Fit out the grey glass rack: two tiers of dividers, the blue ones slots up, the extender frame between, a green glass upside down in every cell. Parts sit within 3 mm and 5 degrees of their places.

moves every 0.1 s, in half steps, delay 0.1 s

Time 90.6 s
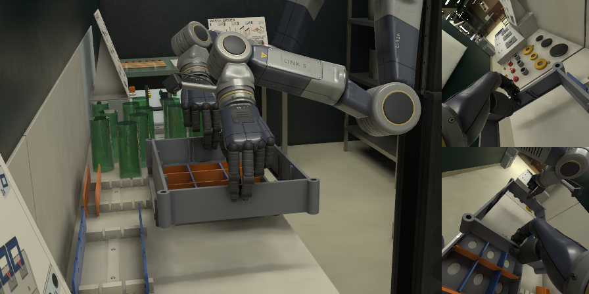C515 R487577548501600491518491402001t515538624i524553625m506553625r490542556l478542551e528550629 L500577473502600491482509598001t516459623i524444625m507443624r489458556l478458551e569554510

R485500608 L485500608e477502518
R488500597 L486498598e474506541
R491500581 L489496581e479510566
R491500568 L493498568e484510576
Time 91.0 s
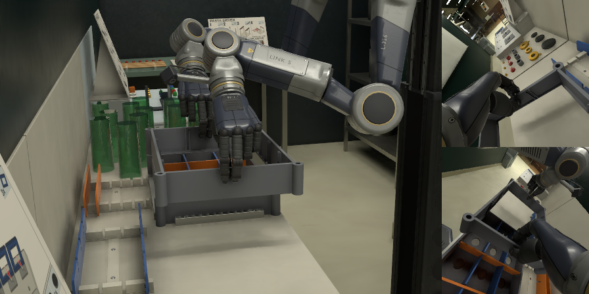C515 R484577570501600491518491402001t515538624i524553625m506553625r490542556l478542551e535554638 L496577495502600491482509598001t516459623i524444625m507443624r489458556l478458551e564555516

R492500564 L492498564e488506573
R493498566 L493498566e487502571
R493498568 L491498566e489500569
R493500568 L491498568e489496569
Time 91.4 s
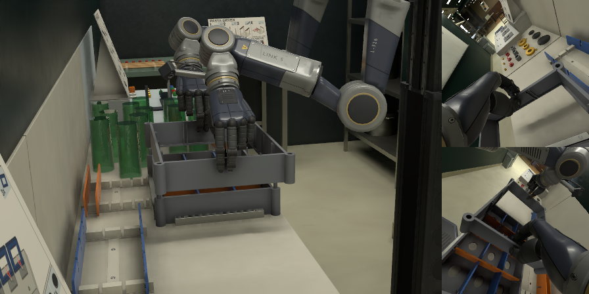C515 R481577584501600491518491402000t515538624i524553625m506554625r490542556l478542551e538555641 L494577509502600491482509598001t516459623i524444625m507443624r489458556l478458551e562557532

R491500579 L491498579e490492575
R488498589 L488500589e491486579
R490504585 L490506585e492484564
R491514570 L492514572e495488541
